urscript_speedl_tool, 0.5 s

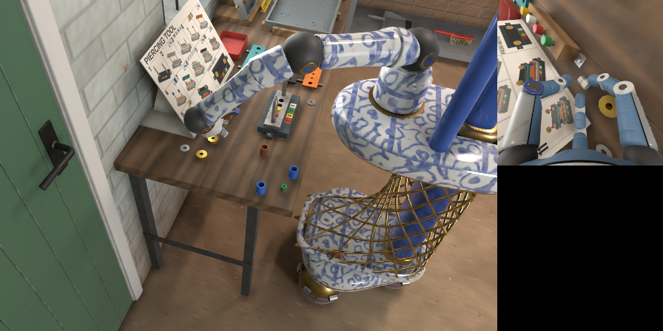R -64 950 1001, 13 71 69, -13 71 -70, 29, tips 0 -22 147, 19 11 147, -20 11 147. Base. Camera 1745, 4 75 66, 100 -5 0

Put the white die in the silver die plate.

speedl(in_tool([-0.003, 0.002, 0.025, -0.01, -0.03, 0.00]), a=5)
rq_move(203)
set_thumb([0.000, 0.000, 0.000])
set_index([0.000, 0.000, 0.000])
set_middle([0.000, 0.000, 0.000])
set_base([0.000, 0.000, 0.000])
